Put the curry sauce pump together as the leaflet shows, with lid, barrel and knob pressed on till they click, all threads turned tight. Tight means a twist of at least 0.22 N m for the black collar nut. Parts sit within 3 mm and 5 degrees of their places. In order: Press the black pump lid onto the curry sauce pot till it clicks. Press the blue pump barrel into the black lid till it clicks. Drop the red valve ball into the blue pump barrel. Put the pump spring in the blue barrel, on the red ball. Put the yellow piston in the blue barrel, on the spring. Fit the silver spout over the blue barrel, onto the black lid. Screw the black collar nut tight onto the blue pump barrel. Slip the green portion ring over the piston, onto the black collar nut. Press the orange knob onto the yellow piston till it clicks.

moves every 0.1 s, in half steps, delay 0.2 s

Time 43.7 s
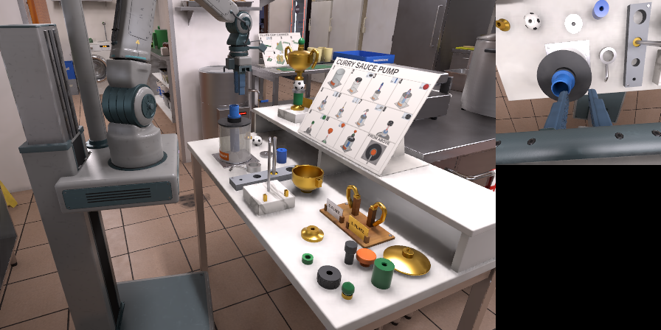C524 R497559547500600500540500408027e435459500

R561534419
R557544422e535512516
R556552427e541516523
R553558430
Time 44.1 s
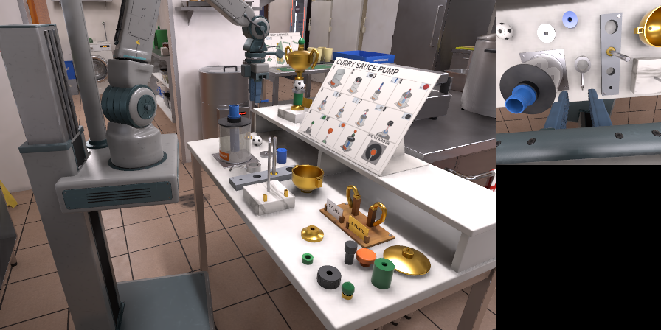C524 R510565530500600500540500408027e441461501

R548562435
R542560443
R531544458
R519528475
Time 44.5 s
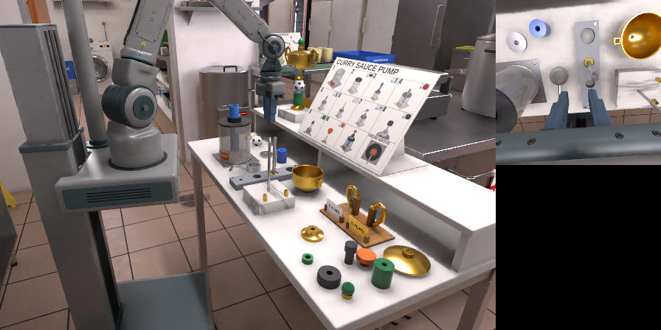C524 R521578516500600500540500408027e453465505

R508512490
R501504498
hold
hold
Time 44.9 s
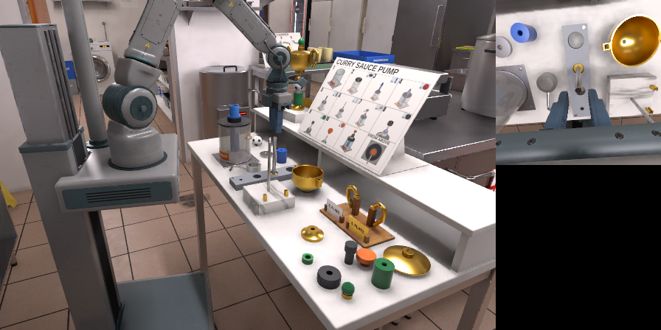C524 R523582512500600500540500408027e456467505

R500508500
R500520500
R500532500
R500538500
R500542500
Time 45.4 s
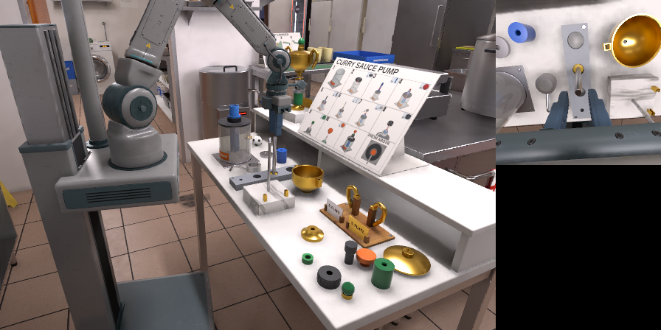C524 R524586512500600500540500408027e458468507

R500540498
R498532499
R498522500
hold
